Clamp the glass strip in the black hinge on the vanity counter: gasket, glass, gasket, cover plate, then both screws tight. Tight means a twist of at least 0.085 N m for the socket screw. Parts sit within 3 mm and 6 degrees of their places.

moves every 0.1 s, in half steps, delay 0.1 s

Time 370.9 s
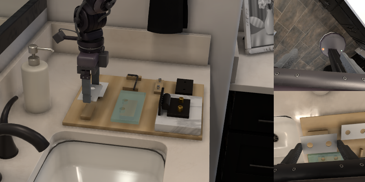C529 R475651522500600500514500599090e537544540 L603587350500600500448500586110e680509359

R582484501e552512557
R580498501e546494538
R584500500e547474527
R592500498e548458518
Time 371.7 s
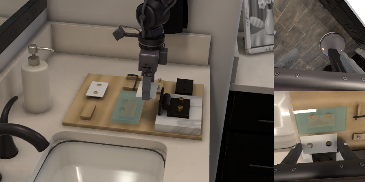C529 R515649522499600500513500599090e561533556 L603587350500600500448500586110e680509359

R570502501
R546500500
R527500500
R515500501
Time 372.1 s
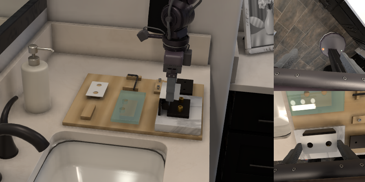C529 R529649522500600500513500599090e569527556 L603587350500600500448500586110e679509359

R509498501
R506498500
hold
hold
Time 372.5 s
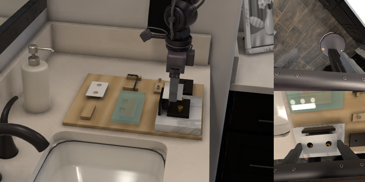C529 R530649522500600500513500599090e570526556 L603587350500600500448500586110e680509359

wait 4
R503500501
hold
hold
R516504499
R530510497
R530520497
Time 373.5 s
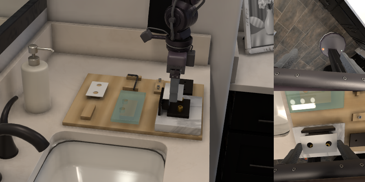C529 R531650522500600500513500599090e570526556 L603587350500600500448500586110e680509359

R523530499
R515532500
R504528499
R502520499
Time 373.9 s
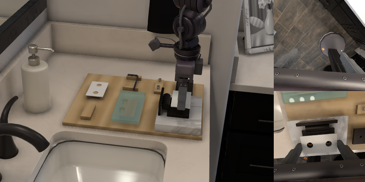C529 R536656521500600500513500599090e568528556 L603587350500600500448500586110e680509359

R503512501
R503508501
R502506499
hold
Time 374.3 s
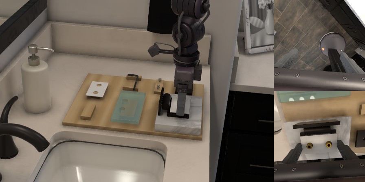C529 R536660522500600500513500599090e566531557 L603587350500600500448500586110e680509359

hold
hold
R503498501500500500515
hold
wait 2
